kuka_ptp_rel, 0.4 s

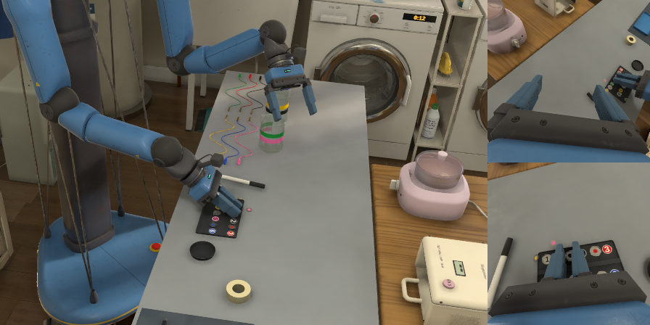R joints -18 6 85 21 -44 153, 587 9 24, 61 46 -64, 60 -80 0, 16. L joints 17 2 122 27 -85 149, 548 258 190, 67 -26 -69, -36 -93 0, 94. Torso joints 694. Camera 1404 -853 967, -56 61 -56, 71 70 6

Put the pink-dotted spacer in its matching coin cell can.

R: PTP_REL {A1 0.00, A2 -0.02, A3 0.38, A4 -0.14, A5 -0.34, A6 0.20}
R: GRIP(29.7)
